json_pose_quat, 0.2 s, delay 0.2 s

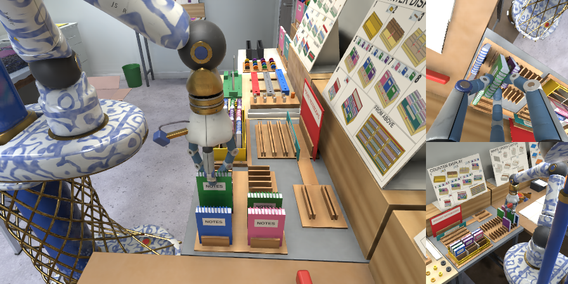R 451 -209 156, 0 0 -100, 3 100 0, 19, tips 0 -16 149, 16 10 148, -15 10 147. Base. Camera 498 -624 507, -9 83 -55, 100 6 -6
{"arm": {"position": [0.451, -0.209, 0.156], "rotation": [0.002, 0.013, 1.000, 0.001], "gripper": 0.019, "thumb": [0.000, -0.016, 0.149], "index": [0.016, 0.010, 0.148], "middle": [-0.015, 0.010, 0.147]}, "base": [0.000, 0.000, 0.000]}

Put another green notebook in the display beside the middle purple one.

{"arm": {"position": [0.450, -0.187, 0.226], "rotation": [0.000, 0.064, 0.998, 0.006], "gripper": 0.004, "thumb": [0.000, -0.001, 0.142], "index": [0.010, 0.000, 0.144], "middle": [-0.010, 0.000, 0.143]}}
